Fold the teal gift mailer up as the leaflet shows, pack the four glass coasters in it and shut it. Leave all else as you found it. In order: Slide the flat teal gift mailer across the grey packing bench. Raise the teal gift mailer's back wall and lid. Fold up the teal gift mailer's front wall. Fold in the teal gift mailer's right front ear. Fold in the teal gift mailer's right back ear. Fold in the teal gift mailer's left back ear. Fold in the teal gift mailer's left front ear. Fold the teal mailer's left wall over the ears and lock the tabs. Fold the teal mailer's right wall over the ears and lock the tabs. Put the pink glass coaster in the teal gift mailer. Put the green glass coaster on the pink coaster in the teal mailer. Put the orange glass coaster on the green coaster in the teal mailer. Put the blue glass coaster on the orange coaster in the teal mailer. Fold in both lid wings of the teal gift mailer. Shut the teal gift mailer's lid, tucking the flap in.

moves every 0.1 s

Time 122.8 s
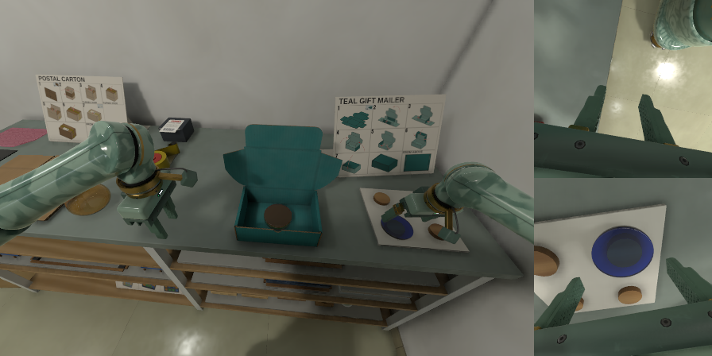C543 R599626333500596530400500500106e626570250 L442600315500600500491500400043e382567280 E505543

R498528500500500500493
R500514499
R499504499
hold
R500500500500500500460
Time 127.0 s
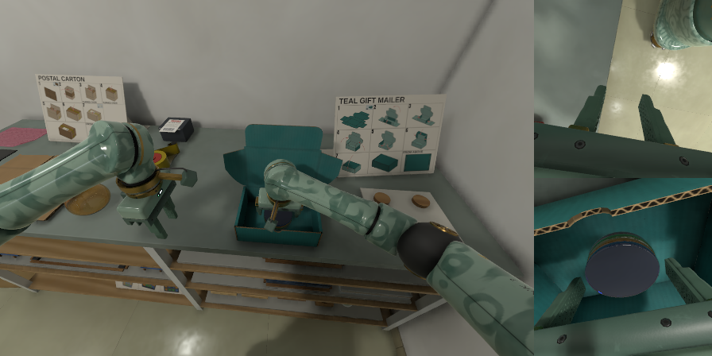C543 R509631345502596529400500509103e568580288 L442600314500600500491500400043e382567280 E505543

R501495499 L501499502500500499500
R502472495 L504497513500500495500
R505448489500501500500 L507495525499501491500
R512443484498507502500 L509494531499501488500
R520452481496515504496 L510495533499501488500
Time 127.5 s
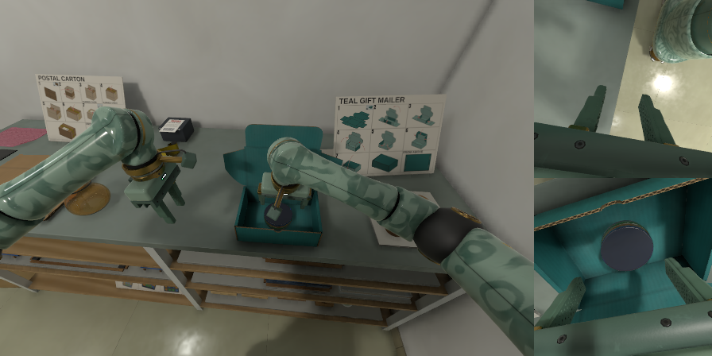C543 R512612340502596528401498515103e573574291 L444598325513599498490499401043e385570282 E505543

R527464481494523505500 L510496533499501488500e518515510
R533471483492529507485 L511496533499501487500e521515511
R539477486491531508500 L511498533499500487500e522514511
R545480488491531508486 L511498533500500487500
R550484492491531508500 L512499532500501487500
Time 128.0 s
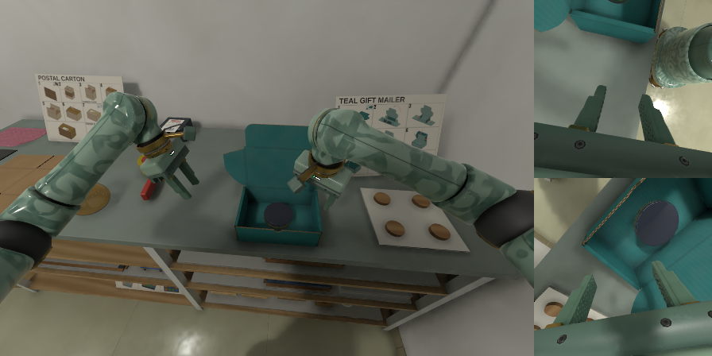C543 R531599332500599516422490562072e590562290 L450597342536593494488499401043e396576288 E505543

R553487498491531508487 L512499533500501487500
R553491506491531508500 L512501533499500487500
R551494514491532508487e526493484 L512502533499500486500
R545496526492531508500e512496492 L513503532500500486500
R536498536492530508500 L513505532500501487500
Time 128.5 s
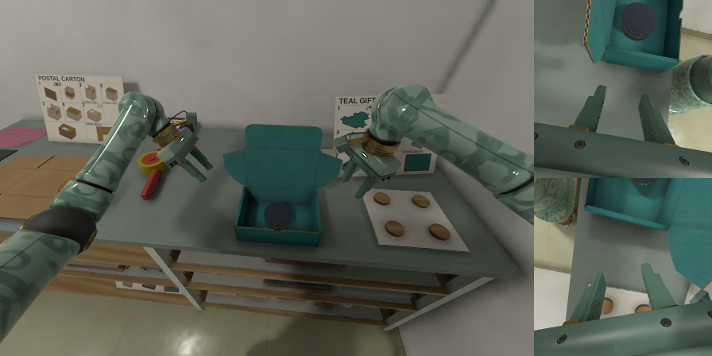C543 R556596340490599503469494595046e606557282 L456599359557581491486499401043e410578296 E505543

R522499549493530507500 L513506532500501487500
R509500555494528507500 L512506529499500488500
R501501539496518504500 L508504518500500492500
R499500516499507501497 L503501507
R500499501502501499497
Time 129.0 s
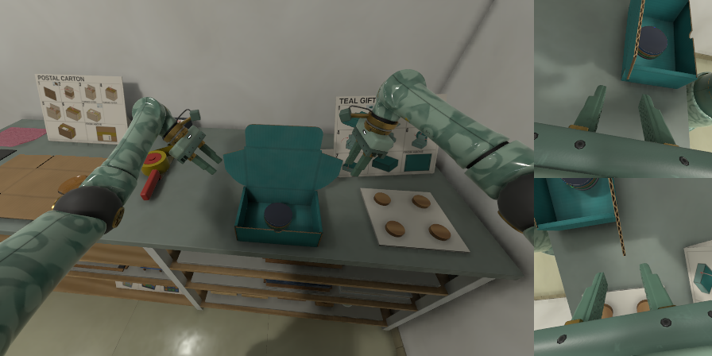C543 R561596358482598499502501600043e594553290 L460601368569572489484500401043e421572302 E505543

hold
hold
hold
R499499500
hold
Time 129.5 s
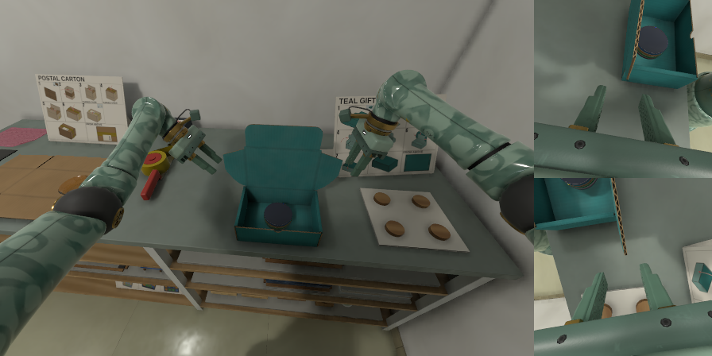C543 R561596358483599501502500600043e595553290 L460601368568572489485500401043e421572302 E505543

hold
R486500501498500500500 L513500496499499500500
R472500503497500501500 L525500493497498500500
R465499503497499501500 L531500491496498500500e513513497
R469499502497499500486 L529499492497498500486e513511498
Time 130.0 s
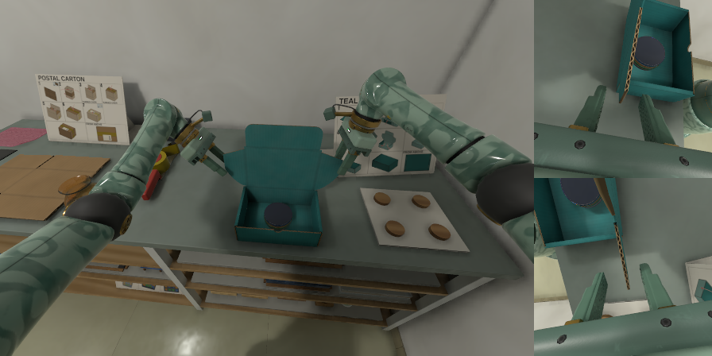C543 R550596359482598497501504600043e588552293 L470601366569572488487496401043e424575301 E505543

R481500501 L519499494
hold
R499499499
hold
hold
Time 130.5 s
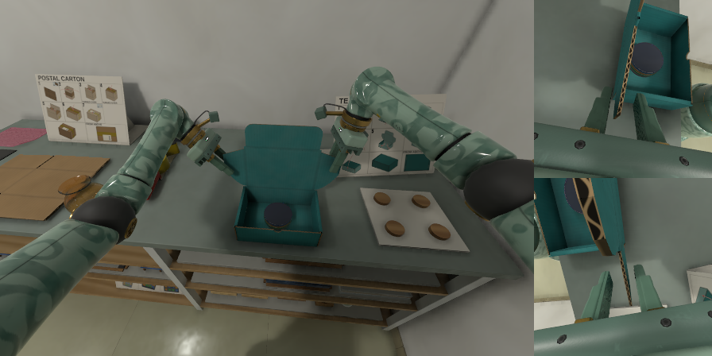C543 R546596359482598496501505600029e583552295 L473601365568572488488495401029e426577301 E505543

R500500500500500500486 L500499500500500500486
hold
hold
R500499499
R500499499500500500485 L500500499500500500485
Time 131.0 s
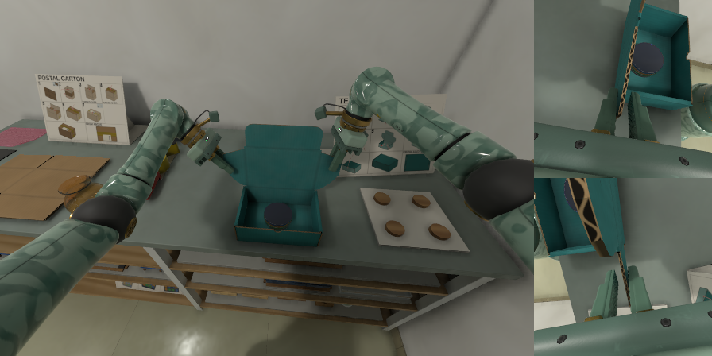C543 R546596359482598496501505600003e583552295 L473601365569572488488495401003e426577301 E505543

hold
R500499499500502500500 L500500499500498500500
R500499495500511500500 L500500495500489501500
R499499491500521499500 L500500491500479501500
R498499489500527499500 L501499487500474501500
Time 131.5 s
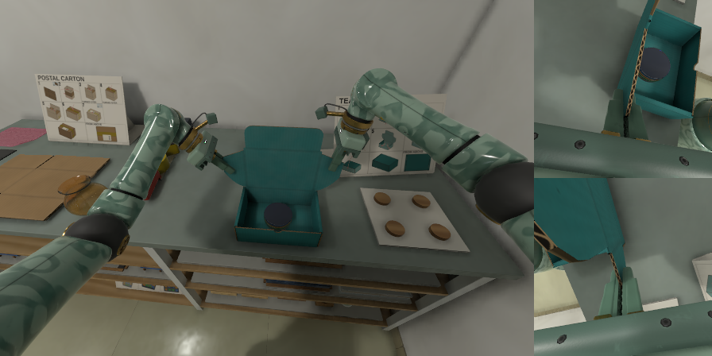C543 R546596357483599500521504598002e587552293 L473601363569573503508496400002e422583296 E505543

R497499488499528499500 L503499487499473501500
R496499489499528499500 L504499488499473501500e491525475
R495499490499528499500 L505499488500474501500e496522477
R494499489501528499500 L507500487501474500500e500521477
R492500488503527500500 L508500487503474500500e503522476
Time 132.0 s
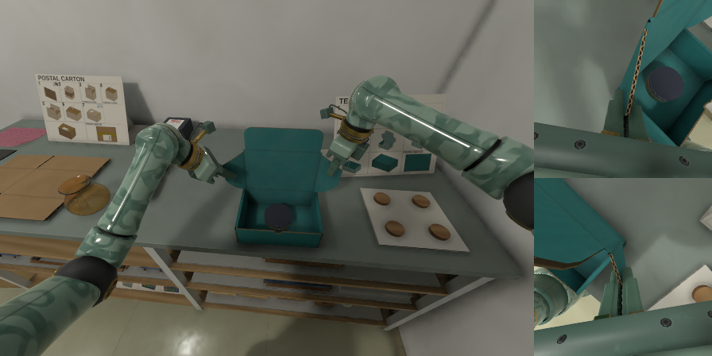C543 R544596352487599510567502575002e595551290 L474601357557573537555498417002e417597282 E505543

R491501486505527500500 L509501486506475499500
R490502486507526501500 L510502486508476498500
R490502486508525501500 L511502487508477497500
R489503487507525502500 L512502487508477496500
R488504488507525503500 L513503488508477495500
